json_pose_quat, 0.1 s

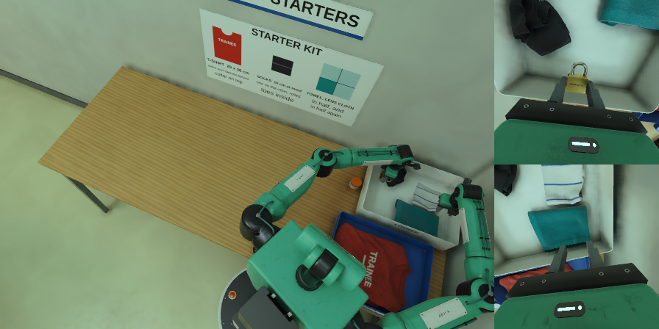R 779 -220 1032, 13 -8 -99, 42 -90 13, 40. L 783 63 942, 0 0 -100, -91 -41 0, 39. Base. Camera -204 25 2303, 34 34 -88, 74 -67 3
{"right": {"position": [0.779, -0.220, 1.032], "rotation": [0.054, 0.973, 0.219, 0.053], "gripper": 0.040}, "left": {"position": [0.783, 0.063, 0.942], "rotation": [0.001, 0.841, -0.541, -0.001], "gripper": 0.039}, "base": [0.000, 0.000, 0.000]}

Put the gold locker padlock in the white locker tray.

{"left": {"position": [0.783, 0.064, 0.938], "gripper": 0.030}}
